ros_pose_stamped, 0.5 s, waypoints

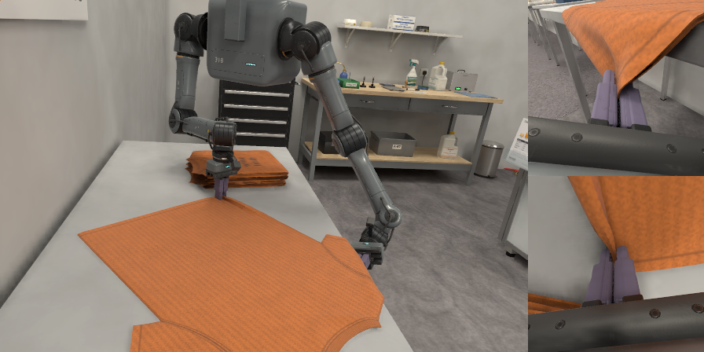R 254 86 815, 1 0 -100, 97 -23 1, 6. L 259 579 738, 99 10 -3, 8 -96 -28, 7. Base. Camera 1227 828 1344, -81 -48 -35, -54 84 8
right_pose: {position: {x: 0.2536, y: 0.0864, z: 0.8145}, orientation: {x: 0.785, y: 0.620, z: 0.001, w: 0.004}}
right_gripper: {position: 0.0058}
left_pose: {position: {x: 0.2588, y: 0.5788, z: 0.7380}, orientation: {x: -0.716, y: 0.067, z: -0.683, w: 0.131}}
left_gripper: {position: 0.0067}
base: {forward: 0.0000, left: 0.0000, turn_left: 0.000}

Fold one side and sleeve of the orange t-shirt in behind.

right_pose: {position: {x: 0.2538, y: 0.0866, z: 0.8148}, orientation: {x: 0.786, y: 0.618, z: 0.002, w: 0.002}}
right_gripper: {position: 0.0069}
left_pose: {position: {x: 0.2435, y: 0.5977, z: 0.7604}, orientation: {x: -0.706, y: 0.165, z: -0.628, w: 0.282}}
left_gripper: {position: 0.0044}
base: {forward: -0.0004, left: 0.0003, turn_left: 0.000}
